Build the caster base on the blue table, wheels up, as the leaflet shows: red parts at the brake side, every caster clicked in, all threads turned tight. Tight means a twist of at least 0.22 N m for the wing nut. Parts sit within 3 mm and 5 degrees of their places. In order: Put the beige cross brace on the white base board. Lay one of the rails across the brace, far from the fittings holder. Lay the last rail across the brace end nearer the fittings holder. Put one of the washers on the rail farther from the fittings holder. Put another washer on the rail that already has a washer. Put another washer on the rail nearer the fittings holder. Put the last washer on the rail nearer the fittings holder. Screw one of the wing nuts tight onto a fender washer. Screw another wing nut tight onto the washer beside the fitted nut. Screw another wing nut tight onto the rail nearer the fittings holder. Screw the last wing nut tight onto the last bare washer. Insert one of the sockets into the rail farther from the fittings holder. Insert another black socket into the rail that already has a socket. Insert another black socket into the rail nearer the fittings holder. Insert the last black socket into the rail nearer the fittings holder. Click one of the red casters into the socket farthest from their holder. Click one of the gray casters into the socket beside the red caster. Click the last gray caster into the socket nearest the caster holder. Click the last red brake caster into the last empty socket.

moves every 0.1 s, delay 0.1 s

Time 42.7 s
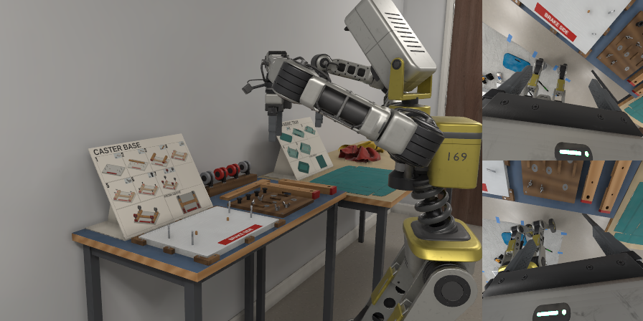C511 R574552667500600500522500597110e643516675 L528553588500600500522500597110e532510517

hold
B500500498
B500500493
B500500486
B500500478
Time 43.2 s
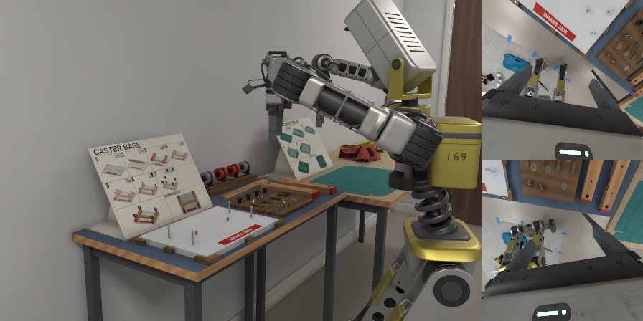C511 R575552668500600500524500597110e644516675 L528553589500600500524500597110e532510517

B500500470
R501500500 B500500464
L500500501 B500500457
B500500451
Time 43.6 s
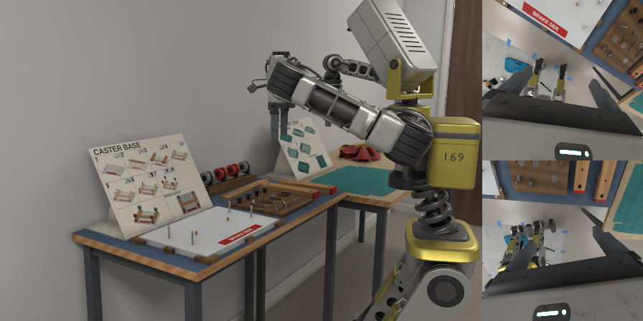C511 R587552671500600500533500595110e655516672 L532553598500600500533500594110e529510525

B500500445
R501500501 L501500500 B500500440
B500500435
B500500430
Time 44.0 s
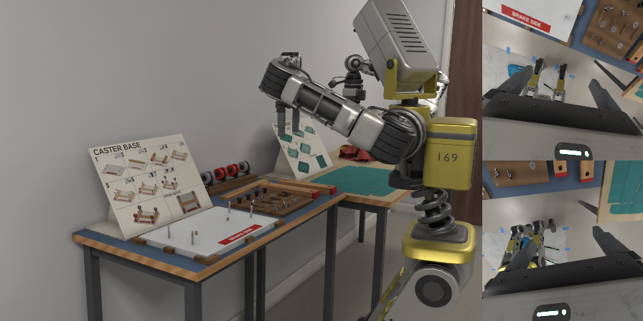C511 R605552675500600500546500589110e674516665 L540553611500600500546500589110e526510541

B500500426
B500500423
B500500421
B500500418
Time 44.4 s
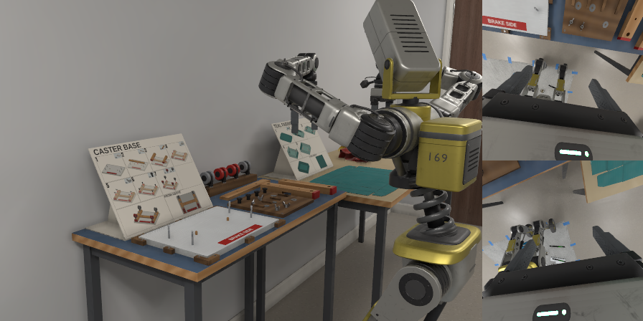C511 R637552676500600500567500574110e698516651 L558553629500600500567500574110e526510562

B500500417
B500500416
B500500416
B500500416
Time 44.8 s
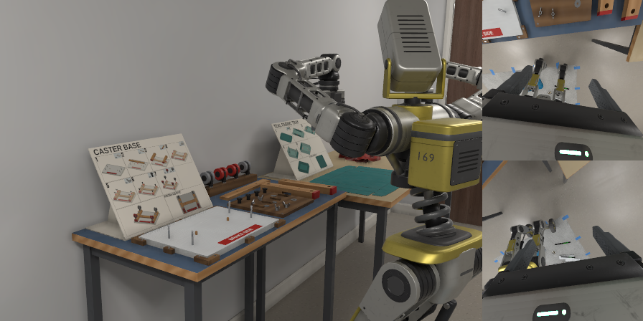C511 R663552670500600500581500558110e720516629 L576553641500600500581500558110e532510585

L501500500 B500500417
B500500418
L500500500 B500500421
B500500424
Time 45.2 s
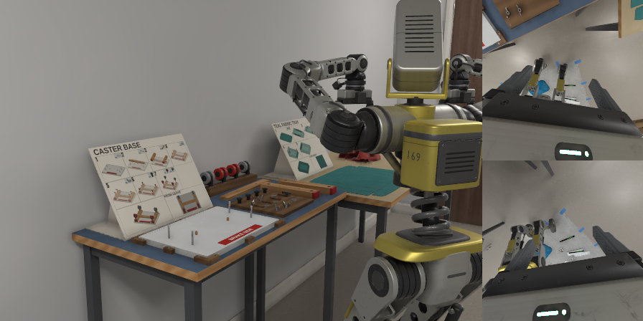C511 R695552653500600500594500533110e737516602 L603553650500600500594500533110e544510607

B500500428
B500500432
B500500437
B500500442
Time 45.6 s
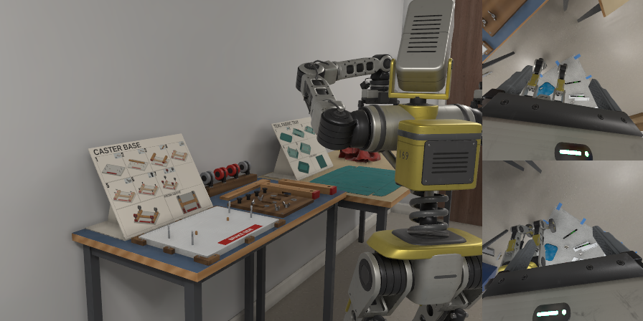C511 R715552636500600500599500512110e745516576 L625553652500600500599500512110e558510623

B500500448
B500500453
L499500500 B500500460
R499500500 B500500467
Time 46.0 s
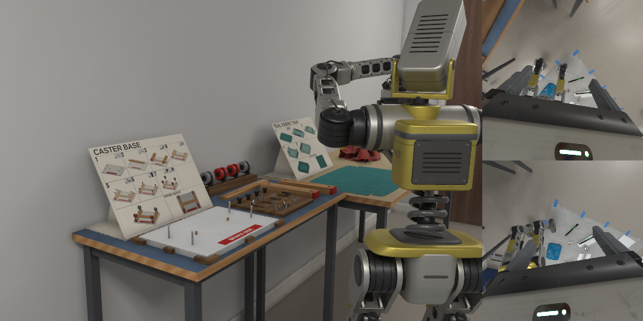C511 R727552620500600500600500497110e747516556 L640553650500600500600500497110e570510632

R499500501 B500500474
B500500480
B500500488
L499500501 B501500495
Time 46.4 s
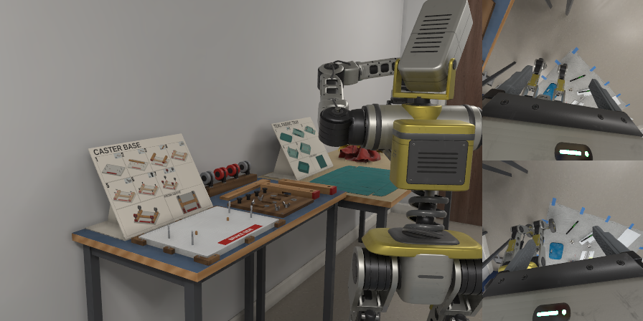C511 R731552613500600500599500490110e747516545 L647553649500600500599500490110e577510636

B506500499
B516500500
B529500500
B541500500
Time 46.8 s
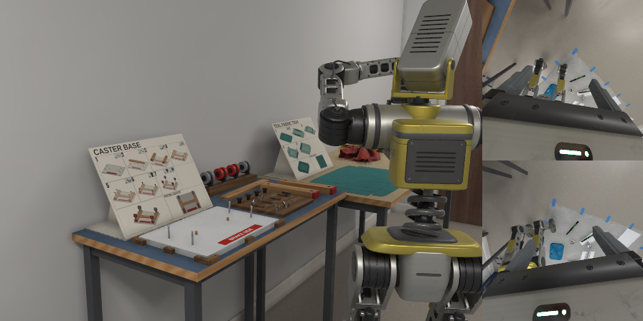C511 R732552615500600500599500489110e748516547 L648553651500600500599500489110e578510640

B550500500
B557500500
B562500500
B565500500
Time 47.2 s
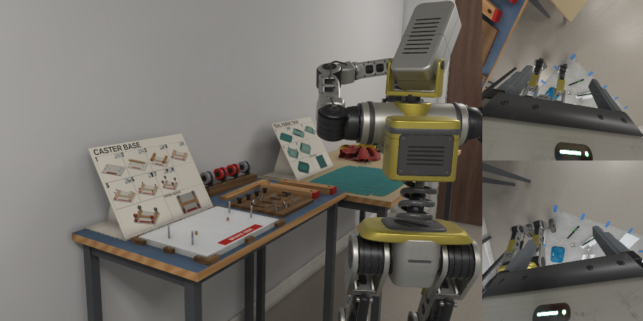C511 R734552639500600500599500489110e750516568 L650553675500600500599500489110e580510660

B566500500
B563500499
B559500499
B552500500
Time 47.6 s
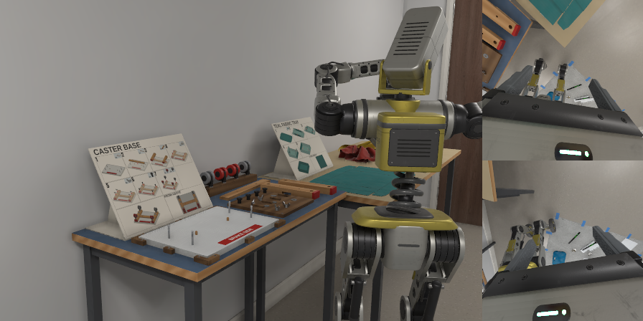C511 R738553667500600500599500489110e753516596 L654553704500600500599500489110e583510688

B543500500
B533500500
B522500500
B510500500
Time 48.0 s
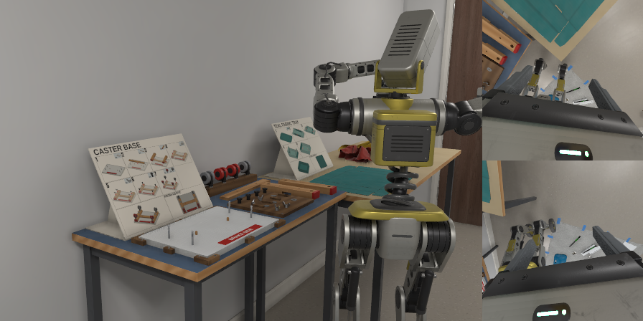C511 R740553684500600500599500489110e755516615 L655553721500600500599500489110e585510708

B502500505
B499500515
B499500528
R499500502 B500500541
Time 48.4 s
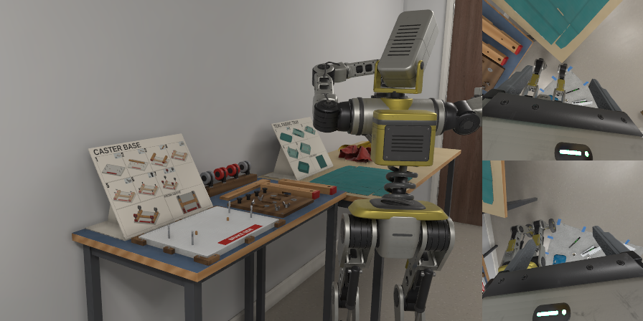C511 R739552687500600500600500491110e755516620 L654553722500600500600500491110e584510709

R499500502 L499500500 B501500552
R499500501 B501500560
L499500500 B501500567
R499500500 B500500573
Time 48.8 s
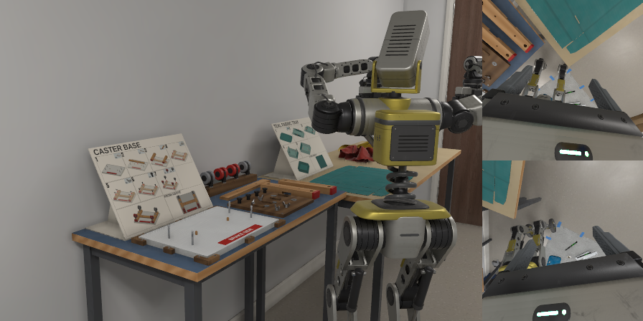C511 R726552706500600500600500508110e755516639 L636553725500600500600500508110e572510701

B500500576
B500500577
B500500575
B500500571
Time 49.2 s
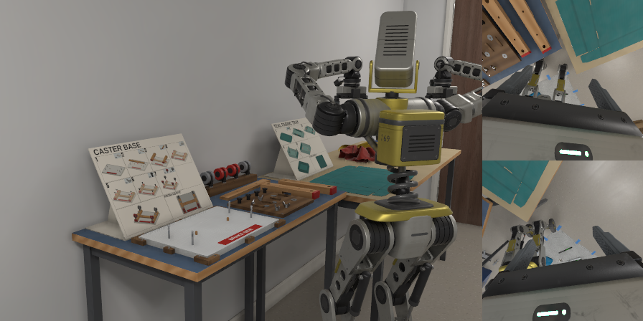C511 R708552723500600500596500528110e748515666 L616553724500600500596500528110e556510686

B500500565
B500500558
B500500548
R501500500 B500500537
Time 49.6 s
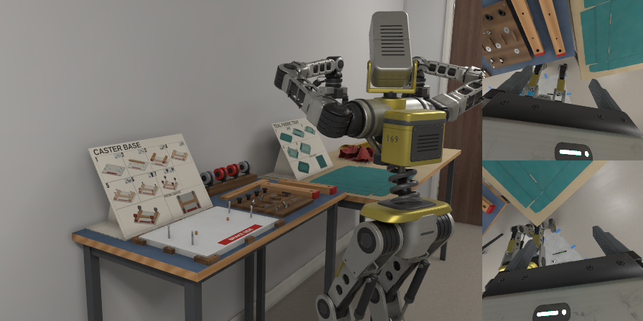C511 R684552737500600500588500548110e738515689 L595553719500600500588500548110e545510670

B500500525
R501500500 B500500512
R501500500 L501500501
hold
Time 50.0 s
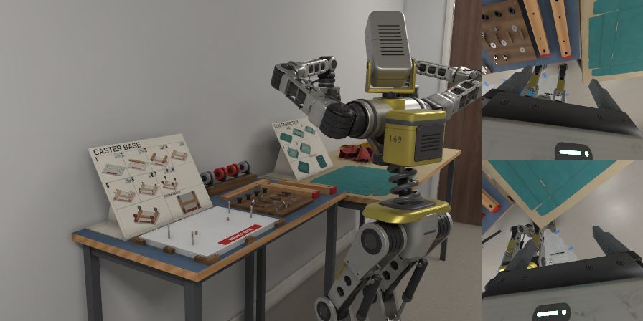C511 R677552741500600500585500553110e732516697 L589553717500600500585500553110e542510663

hold
hold
L492507501500503500460
L483514502500507500460
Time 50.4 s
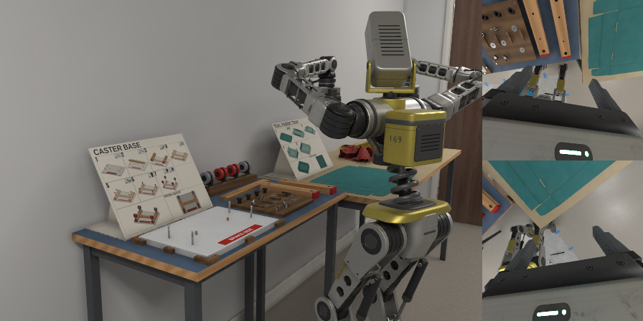C511 R678552741500600500585500553110e732516697 L589553717500600500585500553108e542510664

L470524503500512500466
L460533505500516500500
L454538505500518500500
L453538505500519500500
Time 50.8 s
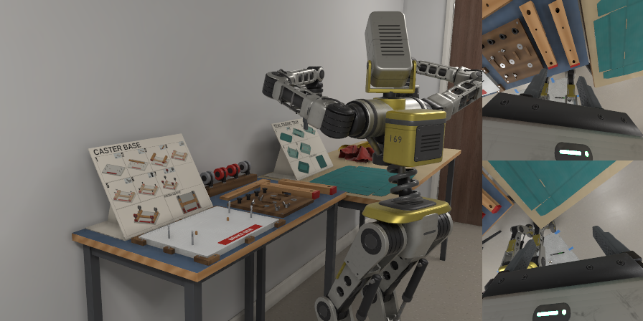C511 R678552741500600500585500553110e732516697 L575565719500600500594500535058e534517661

L453538505500520500500e479522489
L453539505500520500500e481522488
L452539505500519500500e484521489
L452539505500519500500
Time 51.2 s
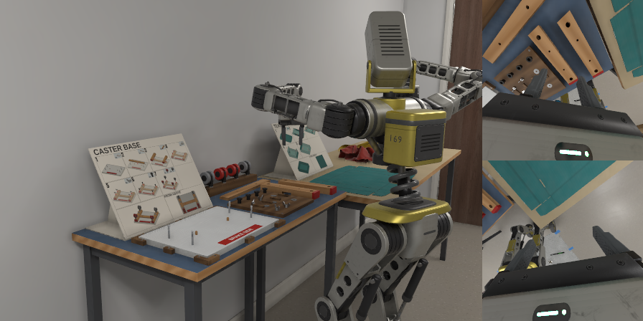C511 R678552741500600500585500553110e732516697 L554582721501600500600499507058e524527657

L453538505501520501500
L453539505501520501500
L452538506500519500500
L453538506500519500500
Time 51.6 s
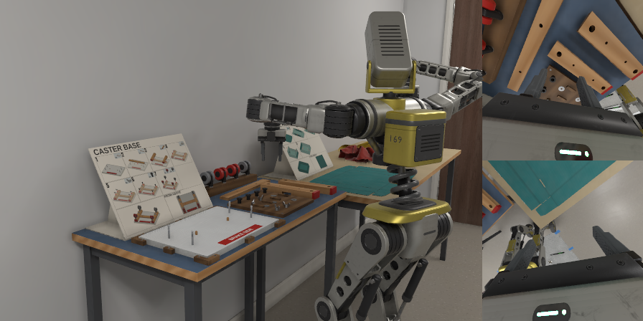C511 R678552741500600500585500553110e732516697 L534599723500600500598500478058e519537653

L454538505501519501500
L457535504501518501500
L467527504500514500500
L479518504500510500500
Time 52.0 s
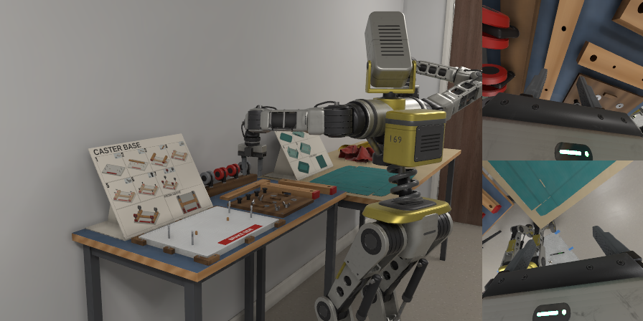C511 R678552741500600500585500553110e732516697 L514614725500600500588500453058e520547654

L490508503
hold
hold
hold
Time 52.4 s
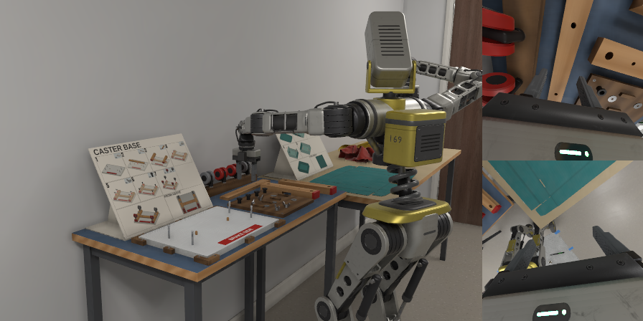C511 R678552741500600500585500553110e732516697 L510618726500600500585499447058e522550656

L500500500
hold
L500504501500501500500
L501511503
L502518503
L501523502
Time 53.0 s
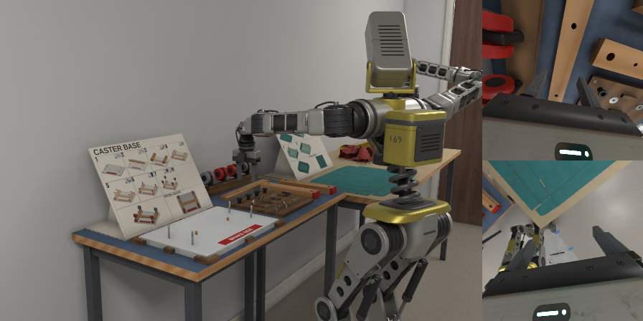C511 R678552741500600500585500553110e732516697 L510620727500600500585500447058e523551657

L500521500e506507504
L500514500e504504501
L500506500
L500503500
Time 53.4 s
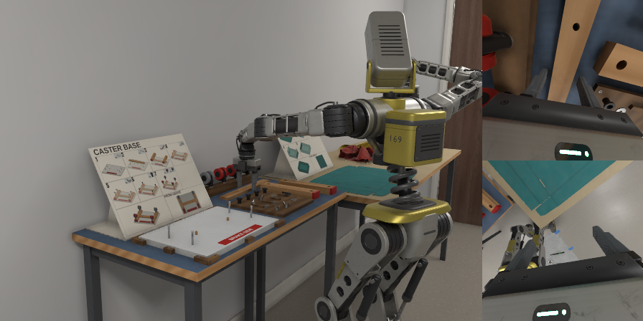C511 R678552741500600500585500553110e732516697 L511628727500600500585500447058e526555659

hold
hold
hold
L501500500500500501460
L500500500500500500460
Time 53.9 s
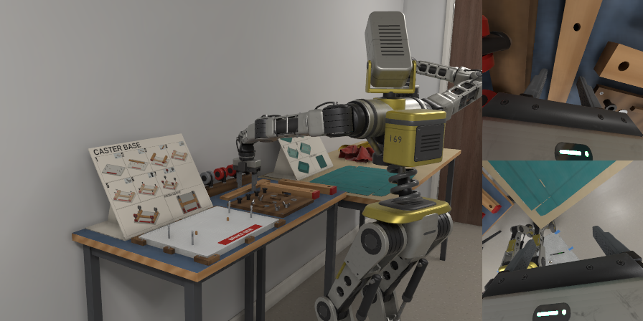C511 R678552741500600500585500553110e732516697 L511629727500600500585500447058e526556659

L500500500500500500460
L500500500500500500490
L500496500500500500490
L500490500500500500490
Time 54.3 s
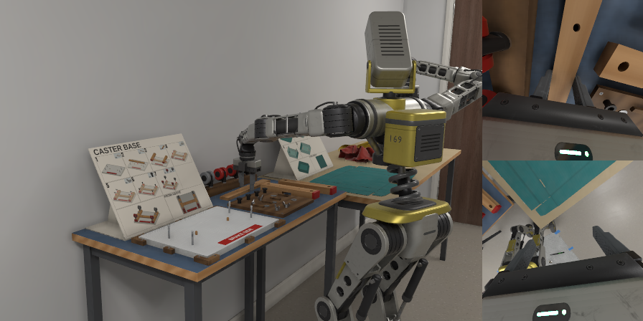C511 R678552741500600500585500553110e732516697 L511629727500600500585500447039e526555659

L500477497
L498462492
L495459479
L492469461500501499500e466477457
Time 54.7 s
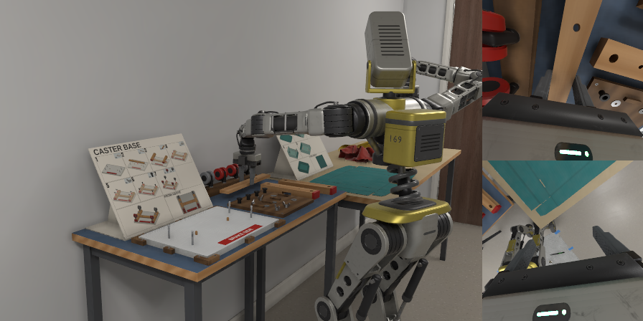C511 R678552741500600500585500553110e732516697 L510619725499600500585501447039e522550655

L489483447
L488493440
L487499437
L487500436499501500500
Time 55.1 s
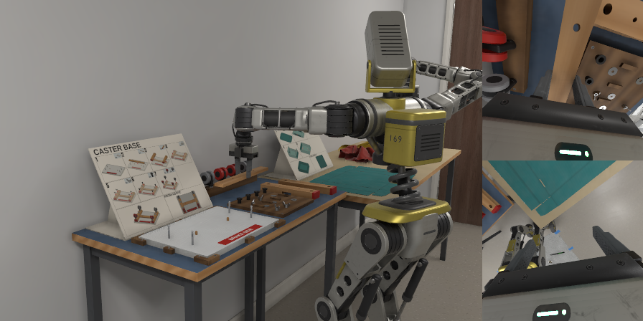C511 R678552741500600500585500553110e732516697 L506610705500600501584501446039e507543634

L487500436
L487500436
L487501436500501499500
L487501437
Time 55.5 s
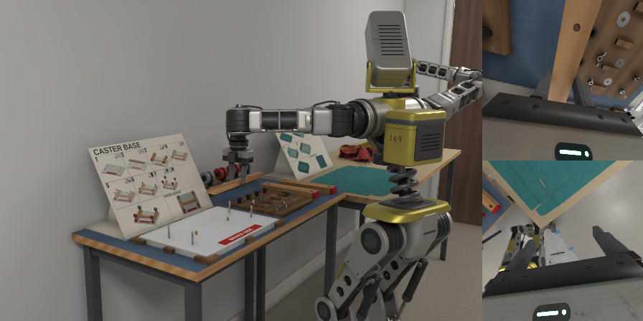C511 R678552741500600500585500553110e732516697 L500610678499600501584501445039e502543607

L487501437499501500500
L487500437
L488500437
L488500437500501500500
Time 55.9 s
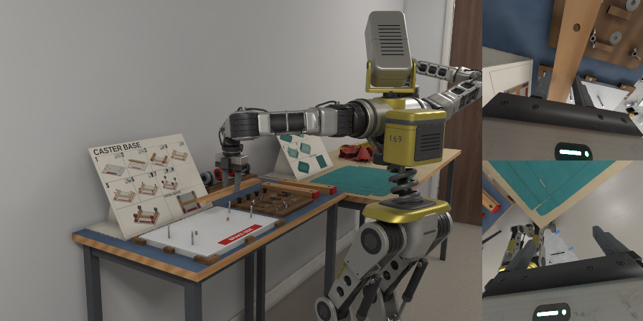C511 R678552741500600500585500553110e732516697 L494610651500600501583501444039e506543581

L487500437e529500452
Re500501500 L487500438e531503456
L488500439499501500500e532504462
L488500441
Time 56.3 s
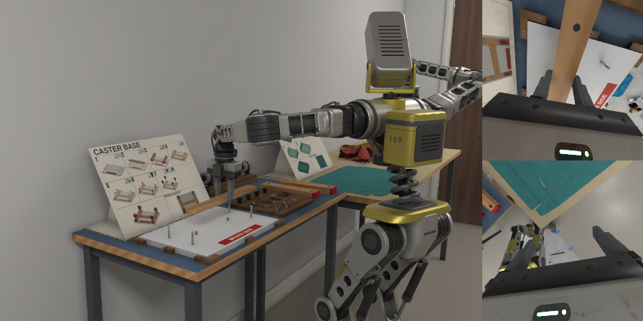C511 R678553741500600500585500553110e732516697 L489610624500600501582501443039e518543559

L490500450
L492499464
L495499479
L498500491
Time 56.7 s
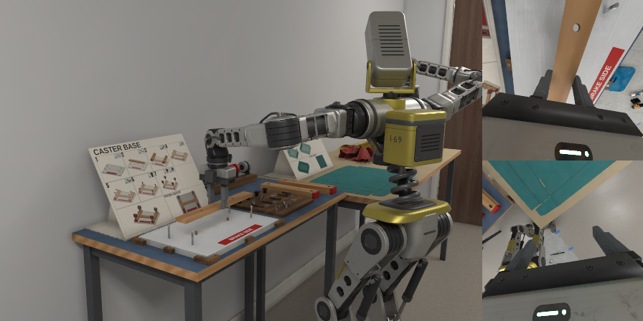C511 R678552741500600500585500553110e732516697 L484610604499600501582501442039e530543547

hold
hold
hold
hold
L496508495
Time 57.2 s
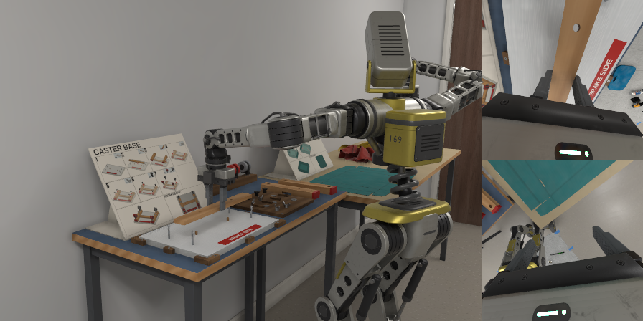C511 R678552741500600500585500553110e732516697 L483610600499600500582501442039e531543547

L493518491500501499500
L494523492
L497523496
L499517498e497502503
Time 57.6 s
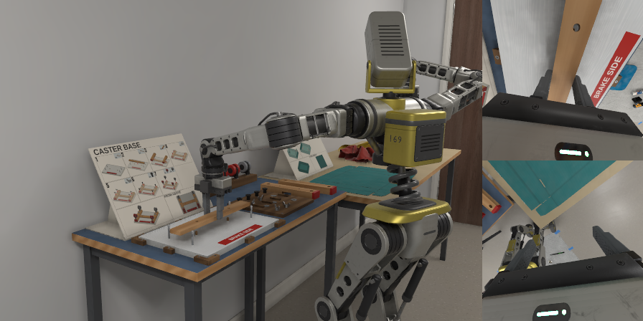C511 R678552741500600500585500553110e732516697 L481618598501600500581500442039e529543548

L499511499e498503502
L499509500e498503502
L500509500
hold
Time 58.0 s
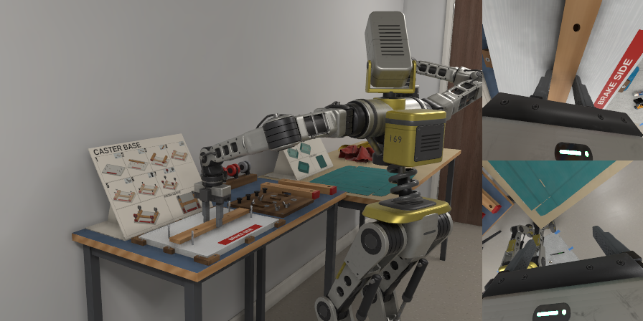C511 R678552741500600500585500553110e732516697 L481624597500600500581500442039e528544549

L501501500
hold
hold
L500500500
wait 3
L500500500500500500527
hold
hold
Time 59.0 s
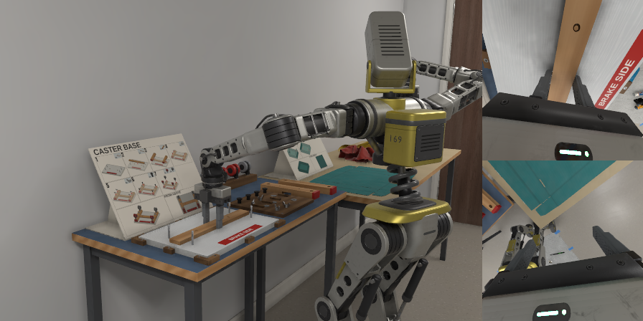C511 R678552741500600500585500553110e732516697 L481624597500600500581500442054e528544549

hold
L500497500
L500490500
L501481502
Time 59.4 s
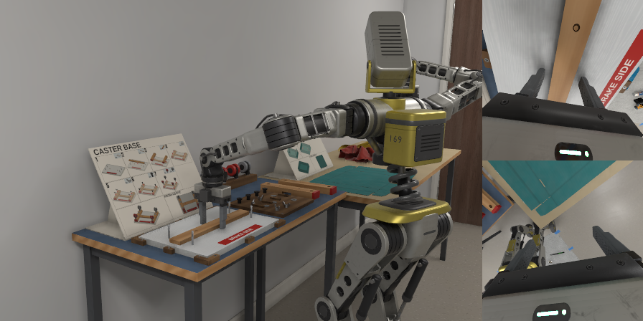C511 R678552741500600500585500553110e732516697 L481623597500600500581500442066e528544549

L503469504500499500500
L507465511500496500500
L514475523500491500500
L521488535500486499500e490503509
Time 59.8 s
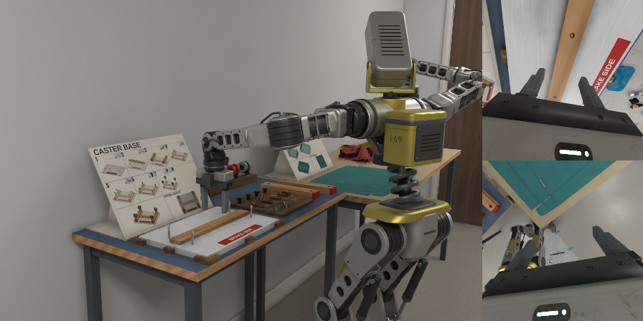C511 R678552741500600500585500553110e732516697 L483611601500600500584500445066e530543547

L528496545500483499500
L531499551500480500500
L533501553500479500500
L533501553501479500500
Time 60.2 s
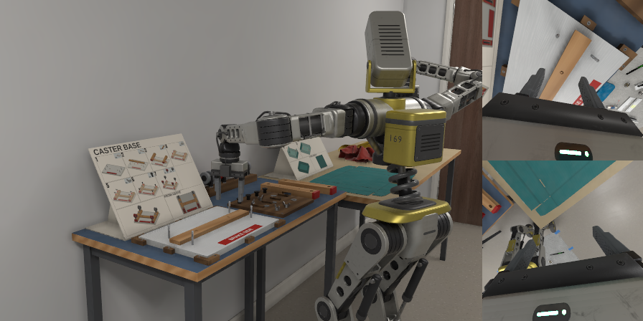C511 R678552741500600500585500553110e732516697 L496609620500600500595500469066e524543553

L533500553501479500500
L532501553500479499500
L532502553500479499500
L532502552501478500500
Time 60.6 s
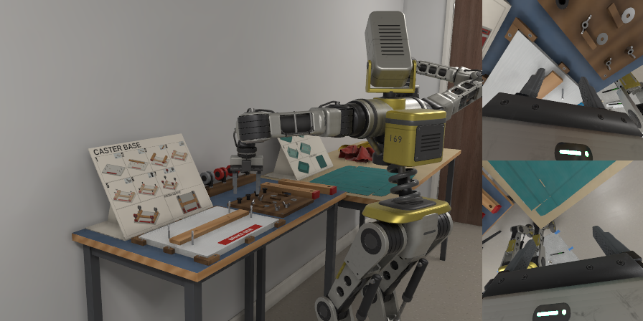C511 R678552741500600500585500553110e732516697 L510609643500600500600500500066e511542569

L533503552501478500500e480499559
L533504552501479499500e485498563
L532504553500479500500e491500565
L532504552500479500500e497502565
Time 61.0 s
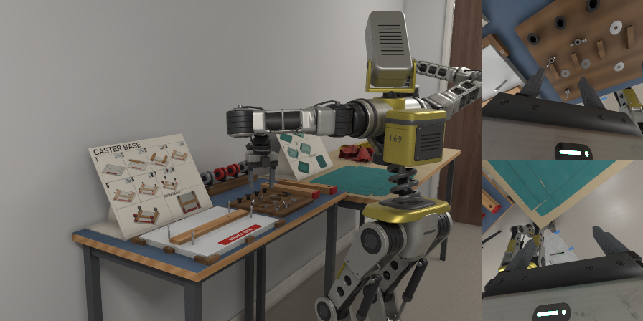C511 R678553741500600500585500553110e732516697 L524611666500600500595500531066e503542595

L533504552501479500500
L533503553501479500500
L533503553501479500500
L532504552501479500500
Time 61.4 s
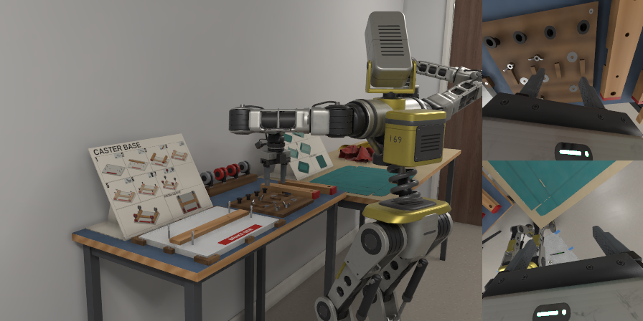C511 R678552741500600500585500553110e732516697 L539612689499600500581501559066e504544623

L531504550501480499500e523504552
L528504545501482499500
L520502534501487500500
L513501521500492500500
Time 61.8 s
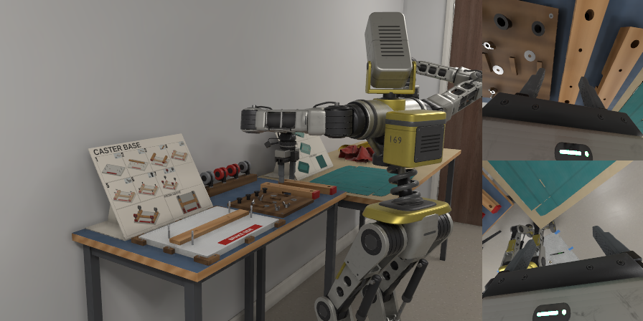C511 R678553741500600500585500553110e732516697 L552614709500600500561500579066e514546646

L505501509500496500500
hold
hold
hold
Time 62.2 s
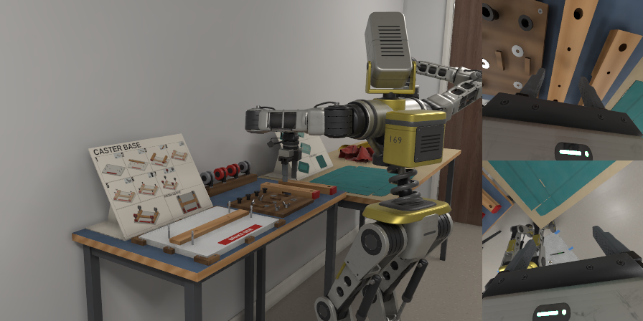C511 R678552741500600500585500553110e732516697 L554614712500600500557500582066e518547651

hold
L500508501
L500516501
L500521501
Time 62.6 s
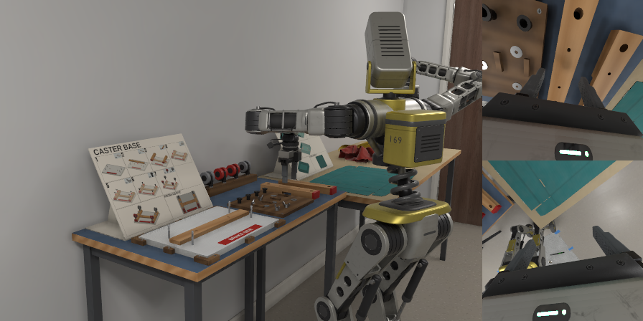C511 R678552741500600500585500553110e732516697 L554617713500600500557500582066e518548651

L500522502
L501518501
L500511500
L500504500501500500500
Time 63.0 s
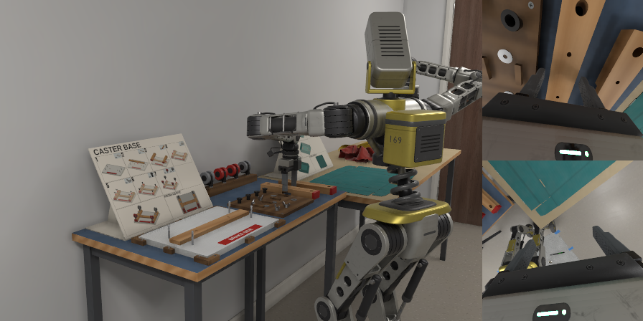C511 R678552741500600500585500553110e732516697 L554624713500600500557500582066e519552652

hold
hold
L500500500500500500460
L500500500500500500460
